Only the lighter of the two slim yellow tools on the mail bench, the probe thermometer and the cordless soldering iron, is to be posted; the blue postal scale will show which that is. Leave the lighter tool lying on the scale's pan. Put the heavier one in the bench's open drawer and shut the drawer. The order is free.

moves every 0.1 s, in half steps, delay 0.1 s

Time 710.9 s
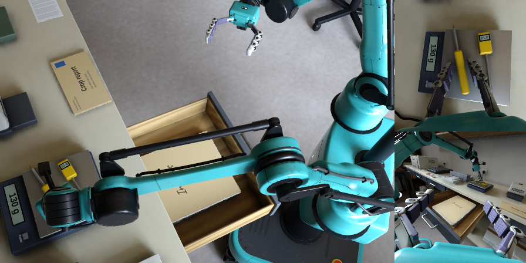C559 R538723455461507408409510540116e620653464 L428747345466585540576500566038e554678338

hold
hold
L502496500
hold
L502494500
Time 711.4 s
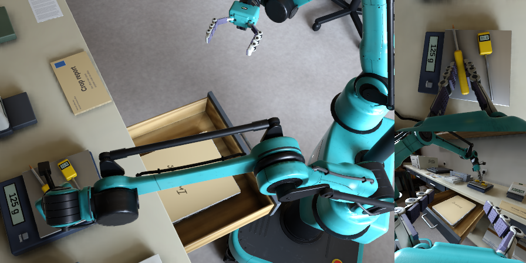C559 R538723455461507408409510540116e620653464 L428747345466585540576500565019e554678338

L502476500
L502456500
L504438501
L504430501
L504446501
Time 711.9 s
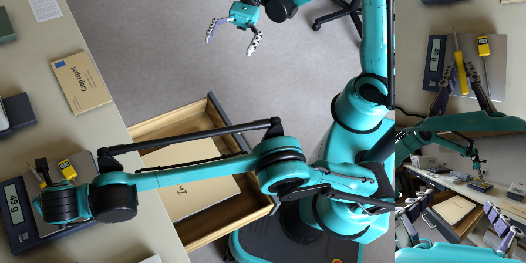C559 R538723455461507408409510540116e620653464 L428741345466585540576500565019e555677338

hold
hold
L502492500
hold
hold
L521496509
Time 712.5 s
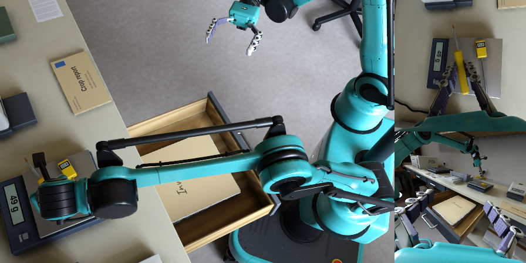C559 R538723455461507408409510540116e620653464 L428736345466585540576500565019e556676338

L542496518500504500500
L570494532500506500500
L593494541500508500500
L611496549500510500500
L623498554500512498500
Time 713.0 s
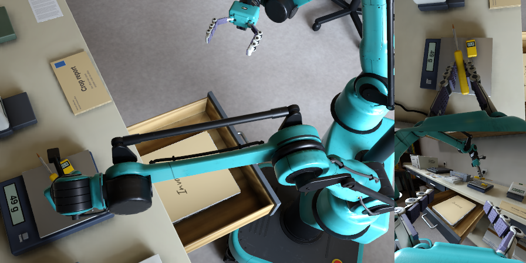C559 R538723455461507408409510540116e620653464 L436736349466585541577500564019e563667340

L628500557500512498500
L630502558500512498500
L630504558500512498500
L630506558500512498500
L630508558500512498500
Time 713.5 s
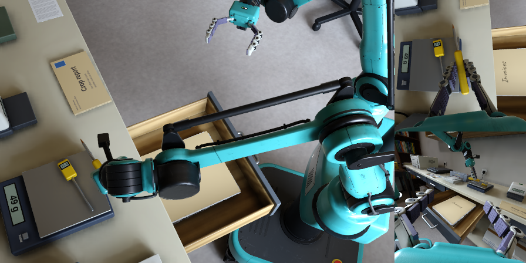C559 R538723455461507408409510540116e620653464 L461737359469585543581501558019e582653345

L629510556500512498500
L629512556500512498500
L629516556501512498500
L627522555501512498500
L623532554502512500500
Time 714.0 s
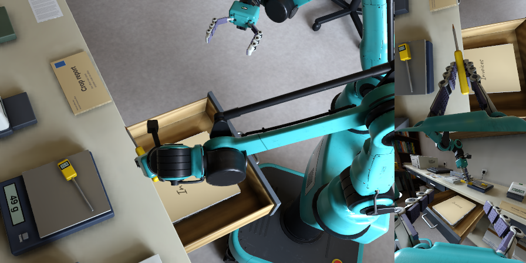C559 R538723455461507408409510540116e620653464 L487739371472585544586501552019e601645349

L611550549500510500500
L597570542500508500500
L574590531500506498500
L550606518
L527616510
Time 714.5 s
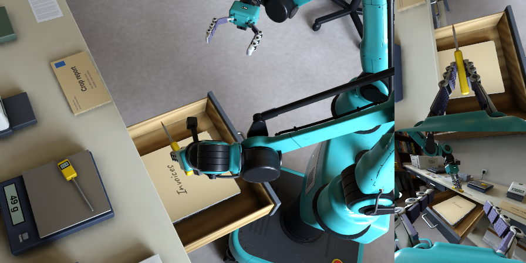C559 R538723455461507408409510540116e620653464 L508751380475585546589501546019e611643351

L513618503
L506614500
L504604499
L504584499
L504562499500500498519
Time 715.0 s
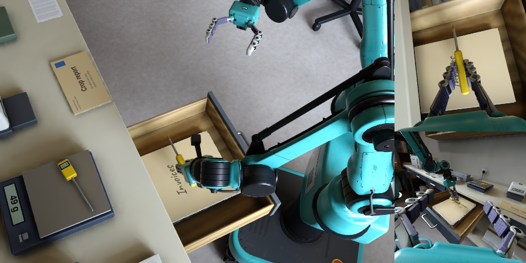C559 R538723455460507408409510540116e620653464 L511775382476585547589500546019e591648351

L504536499
hold
hold
hold
hold
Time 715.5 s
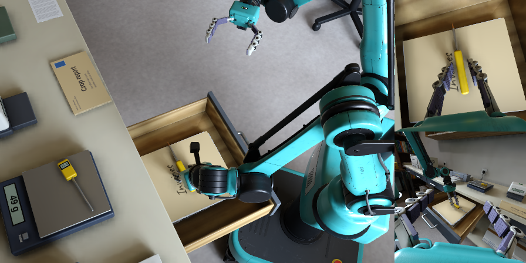C559 R538723455460507408409510540116e620653464 L511783382476585547589500546038e582653351

hold
hold
L500498498
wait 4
R509516496509504494491 L501476498
R516534490517510487479 L501450498
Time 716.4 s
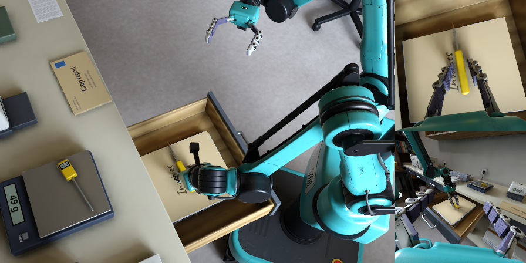C559 R538723455461507408409510540116e620653464 L511784382476585547589500546038e582653351

R525552484526514479500 L501418498
R528562481531518476467 L503392497
R530570480533520473500 L501374487500500502500
R530574480534520473489 L500366473500498502522
R533574482536520472500 L496370451500492502500
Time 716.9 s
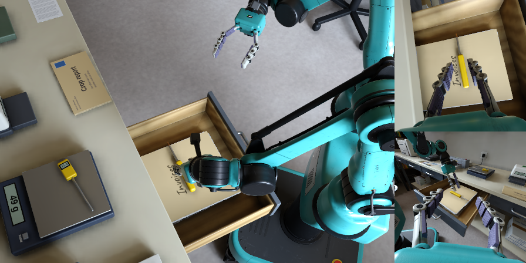C559 R542734452455526415415515550083e625649459 L511768381477585546589499546038e598646351

R532572480536520472487 L493378430500482502540
R531572482536520472500 L489392408500474502540
R529574483536520472486 L490404393500470502540
R525574485536520472500 L489416389500470502525
R523576486536520472486 L488428394500472502523
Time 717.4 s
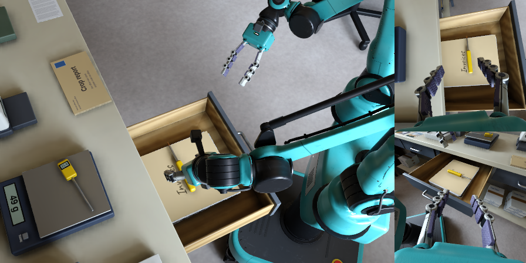C559 R548749448452554431426517565049e633645450 L509745367471585543583500555093e619642350

R520576489536520472500 L490442412500476500500
R517578492536520472487 L493456432500482500500
R511578495536520472500 L496472458500488500500
R507578496534520473487
R504578499534520473500
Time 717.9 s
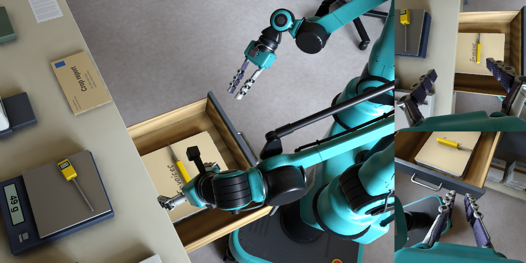C559 R551766446457577454439512578024e635644445 L507734350465585539574500567116e624642351

R500576500534520473487
R496576501536520472500
R491572498533518475500
R482556492524514482500
R474536486
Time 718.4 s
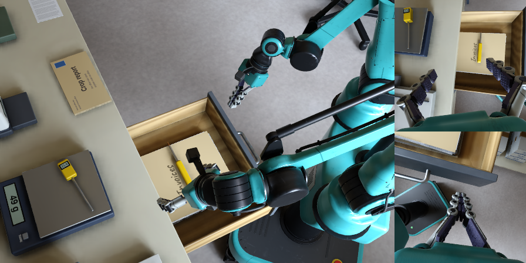C559 R551782445468593480452503587000e624647443 L507733349464585538573500568116e625642351

R481518488
R490506492
hold
hold
hold
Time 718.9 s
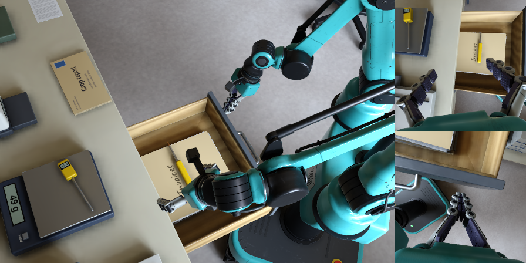C559 R547787443472595486455500589000e617649442 L507733349464585538573500568116e625642351

hold
hold
R502494501
hold
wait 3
R486498493
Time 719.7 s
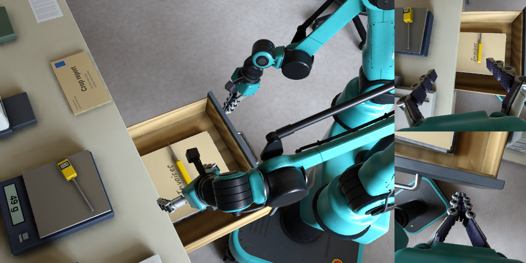C559 R547787444472595486455500589000e618649442 L507734349464585538573500568116e625642351

R469498483500500502500
R448498472499500504500
R434498465496500507500
R417496457493500512500
R401496448491500515500
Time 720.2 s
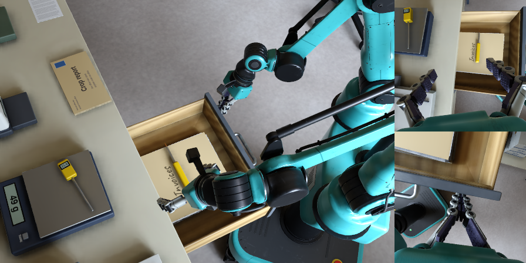C559 R539787439470594485455500589000e614650441 L507733349464585538573500568116e625642351

R391496445492500518500
R389496443490500519500
R388496441490500519500
R388496441490500519500
R387496442490500519500
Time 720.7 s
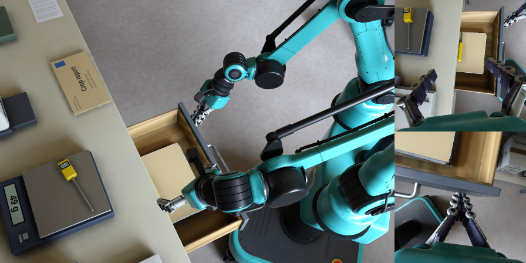C559 R516787428460589480455500589000e605655438 L507734349464585538573500568116e625642351

R387494442490500519500
R388494441490500517500
R389494443493500514500
R389496443
R391496445
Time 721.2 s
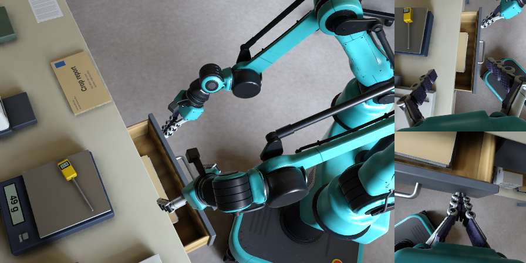C559 R493787416450583475455500589000e595663435 L507734349464585538573500568116e625642351

R401496448
R415496455499500502500
R431496464
R446496472
R457496478
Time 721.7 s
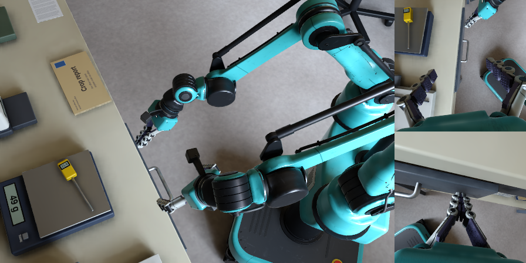C559 R475787407449582474455500589000e586671430 L507734349464585538573500568116e625642351

R464496480
R467496483
R471496484
R479496491
hold
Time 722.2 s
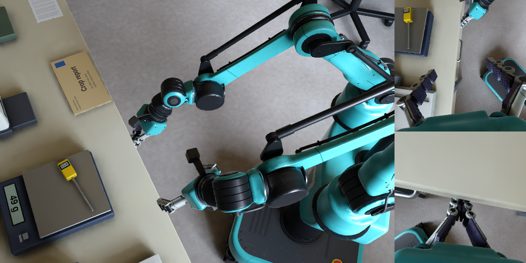C559 R468787403449582474455500589000e583676428 L507733349464585538573500568116e625642351

hold
R491496496
hold
hold
R507492504
R524488513
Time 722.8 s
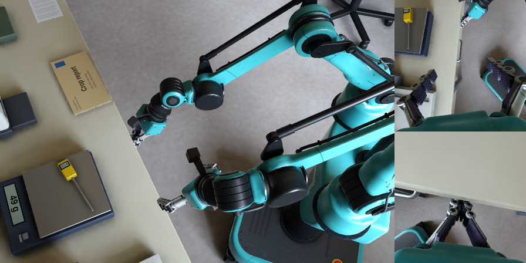C559 R468787403450583475455500589000e583676428 L507733349464585538573500568116e625642351

R549480525
R576472539500500500532
R588458546
R592444547500500500540
R585430543500500500540 L502496500
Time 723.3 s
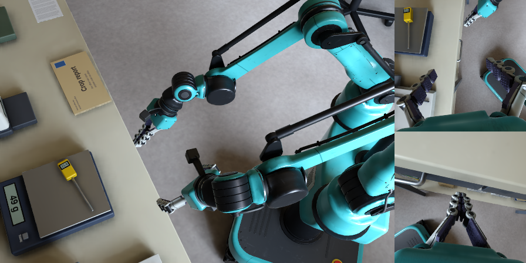C559 R477783408449582474455500589004e589669431 L507734349464585539573500568116e625642351

R576422539500500500540
R561424530500500500540 L502496500
R549436523500500500540
R531456515500500500536
R516476508
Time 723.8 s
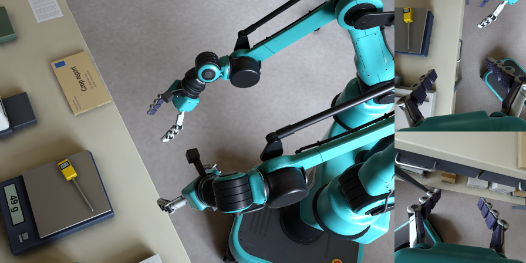C559 R491769415449582474455500589096e604656434 L507733349464585539573500568116e625642351

hold
hold
hold
hold
hold
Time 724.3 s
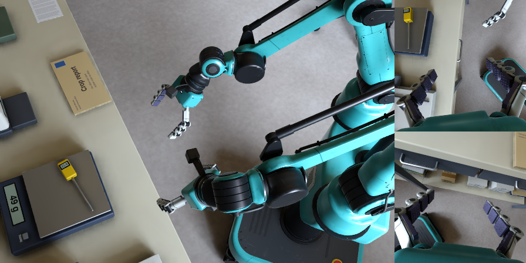C559 R493767416449582474455500589116e607654435 L507734349464585539573500568116e625642351

hold
hold
hold
hold
hold
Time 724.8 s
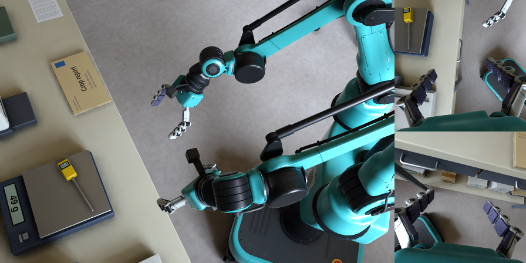C559 R493767416449582474455500589116e607654435 L507734349464585538573500568116e625642351

done
